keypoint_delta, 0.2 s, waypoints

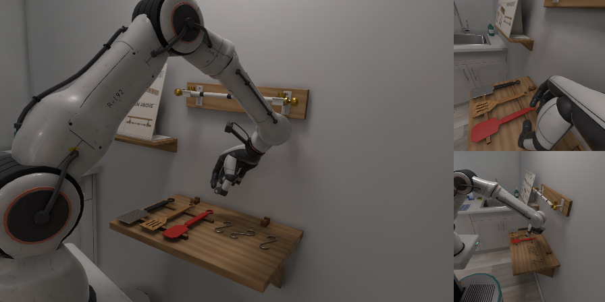R -18 323 905, -39 91 -13, -26 3 97, 21, tips 24 37 154, 24 96 155, 9 62 104, -14 57 93, -30 55 84. Base. Camera 448, 1 20 98, 100 -7 0

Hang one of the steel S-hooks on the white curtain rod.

R528544512497495489489495496t500498501i499502501m500500500r500500501l500500501 B500500500
